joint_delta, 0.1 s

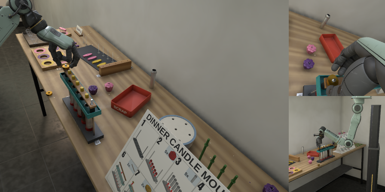R joints -5 8 115 -32 -100 49, 565 -55 218, 1 0 -100, 56 -83 0, 35, tips 20 29 149, 30 84 150, 8 84 150, -13 49 80. Torso joints 832. Base. Camera 41 -715 689, 71 35 -61, 51 -85 11

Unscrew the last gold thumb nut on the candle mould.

R492505477484490539501t500499500i500500500m500500500r500500500 B500500500
